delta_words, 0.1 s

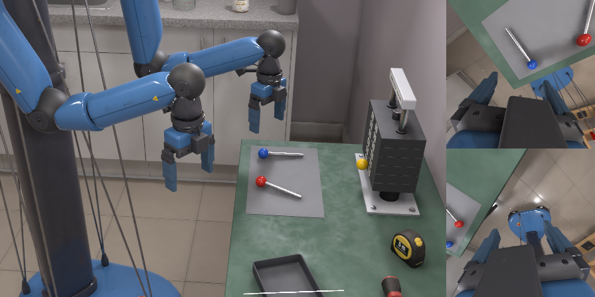R -71 707 1040, 0 100 0, -72 0 -70, 94. L 124 766 1390, 0 100 0, -70 0 -72, 94. Base. Camera 1716, 0 52 85, 100 0 0

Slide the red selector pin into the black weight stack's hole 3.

R left 1 up 1 tipaway 0 L left 13 down 6 near 47 tipaway 1 ccw 4 tipleft 1 close 32 B500500500
